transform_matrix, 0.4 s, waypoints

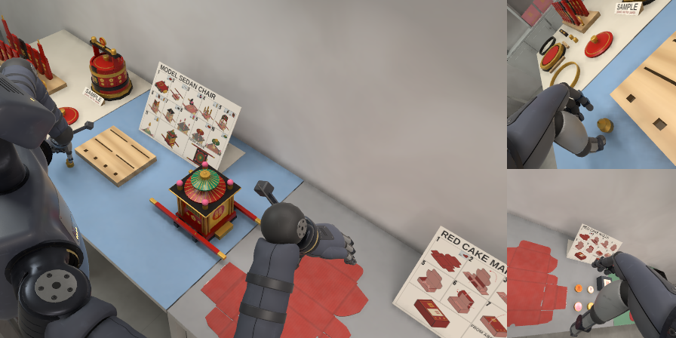R 540 -301 550, 0 0 -100, 100 0 0, 96, tips 15 -12 123, 21 106 124, 4 106 125, -13 107 122, -28 104 102. L 156 718 58, 0 1 -100, 20 -98 0, 31, tips 15 -15 124, 15 -78 125, 6 -44 74, -10 -40 66, -21 -39 59. Camera 160 -680 1353, 34 59 -73, 89 -45 6
right matrix: 0.000 1.000 0.000 0.540 1.000 0.000 0.000 -0.301 0.000 0.000 -1.000 0.550; gripper: 0.096; thumb: 0.015 -0.012 0.123; index: 0.021 0.106 0.124; middle: 0.004 0.106 0.125; ring: -0.013 0.107 0.122; little: -0.028 0.104 0.102
left matrix: 0.980 0.201 0.001 0.156 0.201 -0.980 0.005 0.718 0.002 -0.005 -1.000 0.058; gripper: 0.031; thumb: 0.015 -0.015 0.124; index: 0.015 -0.078 0.125; middle: 0.006 -0.044 0.074; ring: -0.010 -0.040 0.066; little: -0.021 -0.039 0.059

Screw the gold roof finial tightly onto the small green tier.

right matrix: 0.001 1.000 -0.001 0.540 1.000 -0.001 0.000 -0.300 0.000 -0.001 -1.000 0.549
left matrix: 0.980 0.201 -0.001 0.156 0.201 -0.980 0.006 0.718 0.000 -0.007 -1.000 0.018; gripper: 0.021; thumb: 0.015 -0.022 0.124; index: 0.015 -0.068 0.125
